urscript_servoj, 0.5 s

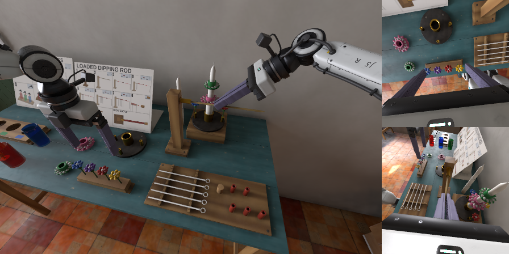R joints 93 22 -89 62 -52 66 -56, 586 22 257, 0 71 -71, 100 0 0, 4. L joints -30 117 21 112 108 -71 31, 395 383 170, 0 0 -100, 0 -100 0, 128. Torso joints 387. Base. Camera 151 18 553, 71 16 -68, 22 -98 0
servoj([1.6295, 0.3842, -1.5512, 1.0859, -0.9111, 1.1436, -0.9858]) # right
rq_move(246) # right
servoj([-0.5258, 2.0460, 0.3638, 1.9579, 1.8852, -1.2341, 0.5432]) # left
rq_move(0) # left
set_torso([0.387])
set_base([0.000, 0.000, 0.0000])

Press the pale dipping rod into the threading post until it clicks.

servoj([1.6304, 0.3459, -1.5532, 1.0636, -0.9178, 1.1326, -0.9708]) # right
rq_move(254) # right
servoj([-0.5277, 2.0425, 0.3624, 1.9529, 1.8851, -1.2335, 0.5364]) # left
set_base([0.000, 0.000, -0.0009])
